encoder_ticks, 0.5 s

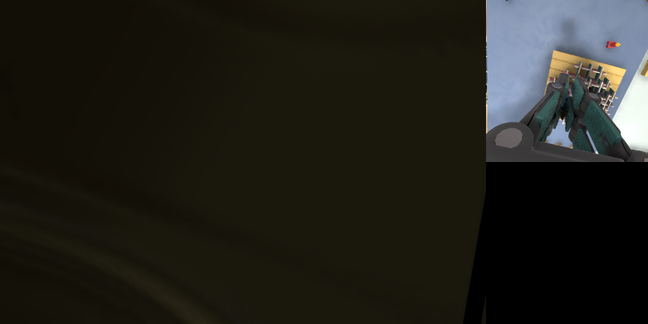R joints 141 10 31 96 -31 -57 -17, 752 -46 967, -1 1 -100, 83 -56 -1, 7. Torso joints 505. Camera 232 -288 1229, 83 18 -53, 25 -97 6
3656,2165,2403,3146,1693,1398,1854,7,505

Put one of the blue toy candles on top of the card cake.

3673,2219,2366,3193,1663,1415,1806,0,505
